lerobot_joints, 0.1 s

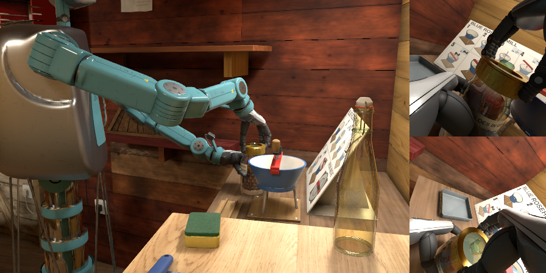R joints 70 16 -65 67 47 -61 23, 628 -62 162, 0 0 -100, 91 42 0, 71, tips 16 3 125, 22 90 125, 4 89 125. L joints 51 2 -72 41 84 9 44, 630 -69 77, 26 -90 -34, -96 -28 0, 74, tips 16 -3 125, 21 -91 126, 4 -93 126. Torso joints 363. Base. Camera 219 -1248 462, 20 96 -21, 98 -20 -1
{"right_j1.pos": 69.6, "right_j2.pos": 15.5, "right_j3.pos": -65.2, "right_j4.pos": 66.9, "right_j5.pos": 47.0, "right_j6.pos": -61.0, "right_j7.pos": 23.0, "right_grip.pos": 74, "right_thumb_x.pos": 15.8, "right_thumb_y.pos": 3.5, "right_thumb_z.pos": 124.7, "right_index_x.pos": 21.6, "right_index_y.pos": 89.8, "right_index_z.pos": 125.3, "right_middle_x.pos": 3.9, "right_middle_y.pos": 89.2, "right_middle_z.pos": 125.5, "left_j1.pos": 50.7, "left_j2.pos": 2.4, "left_j3.pos": -71.8, "left_j4.pos": 41.1, "left_j5.pos": 83.8, "left_j6.pos": 8.9, "left_j7.pos": 44.2, "left_grip.pos": 77, "left_thumb_x.pos": 16.1, "left_thumb_y.pos": -3.3, "left_thumb_z.pos": 124.6, "left_index_x.pos": 21.1, "left_index_y.pos": -91.4, "left_index_z.pos": 125.7, "left_middle_x.pos": 4.3, "left_middle_y.pos": -93.2, "left_middle_z.pos": 125.5, "t1.pos": 362.7, "forward.pos": 0.0, "left.pos": 0.0, "turn_left.pos": 0.0}

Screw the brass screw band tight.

{"right_j1.pos": 68.9, "right_j2.pos": 11.2, "right_j3.pos": -65.6, "right_j4.pos": 67.8, "right_j5.pos": 31.1, "right_j6.pos": -72.2, "right_j7.pos": 51.1, "right_grip.pos": 58, "right_thumb_x.pos": 15.3, "right_thumb_y.pos": 19.5, "right_thumb_z.pos": 124.6, "right_index_x.pos": 20.6, "right_index_y.pos": 78.5, "right_index_z.pos": 125.4, "right_middle_x.pos": 4.0, "right_middle_y.pos": 82.6, "right_middle_z.pos": 125.2, "left_j1.pos": 50.7, "left_j2.pos": 2.3, "left_j3.pos": -72.1, "left_j4.pos": 40.9, "left_j5.pos": 83.7, "left_j6.pos": 9.1, "left_j7.pos": 44.6, "left_grip.pos": 61, "left_thumb_x.pos": 16.4, "left_thumb_y.pos": -34.2, "left_thumb_z.pos": 121.7, "left_index_x.pos": 20.8, "left_index_y.pos": -71.0, "left_index_z.pos": 125.3, "left_middle_x.pos": 4.4, "left_middle_y.pos": -81.1, "left_middle_z.pos": 125.1, "t1.pos": 362.5, "forward.pos": 0.0, "left.pos": -0.1, "turn_left.pos": 0.0}
